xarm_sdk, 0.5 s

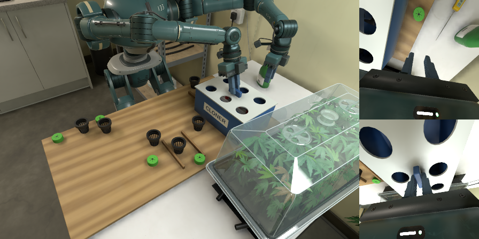R 506 175 161, 34 3 -94, -7 100 1, 13. L 517 359 164, -2 1 -100, -28 96 2, 28. Base. Camera 1003 -400 681, -61 39 -68, 53 85 1
right.set_servo_cartesian([506.4, 175.5, 160.8, 179.5, 20.0, -176.0])
right.set_gripper_position(104)
left.set_servo_cartesian([516.8, 359.2, 163.9, 179.1, -0.8, -163.7])
left.set_gripper_position(214)
base.move(0.0, 0.0, 0.0)

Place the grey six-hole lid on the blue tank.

right.set_servo_cartesian([506.7, 175.5, 159.1, 179.6, 20.2, -176.0])
right.set_gripper_position(413)
left.set_servo_cartesian([516.6, 359.2, 164.0, 179.1, -0.8, -163.7])
base.move(0.0, -0.1, 0.0)
